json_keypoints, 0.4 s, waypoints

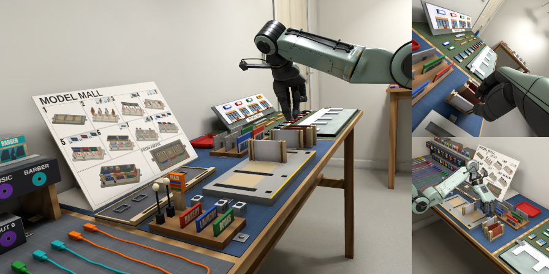R 499 -321 123, -8 0 -100, -33 -94 3, 14, tips 19 40 149, 30 73 150, 8 73 149, -13 49 80. Base. Camera 523 670 281, 24 -95 -21, -97 -23 -10
{"arm": {"points": [508.9, -320.5, 242.4, 504.7, -304.8, 122.3, 493.4, -336.9, 123.3], "thumb": [19.0, 39.6, 148.6], "index": [30.5, 72.6, 150.1], "middle": [7.8, 72.9, 149.4], "ring": [-13.4, 48.5, 79.7]}, "base": [0.0, 0.0, 0.000]}

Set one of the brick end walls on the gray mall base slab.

{"arm": {"points": [495.1, -408.2, 214.9, 471.6, -384.9, 98.3, 460.1, -417.2, 99.3], "thumb": [19.0, 39.1, 148.7], "index": [30.5, 72.6, 150.0], "middle": [7.8, 73.3, 149.4], "ring": [-13.4, 48.5, 79.8]}}
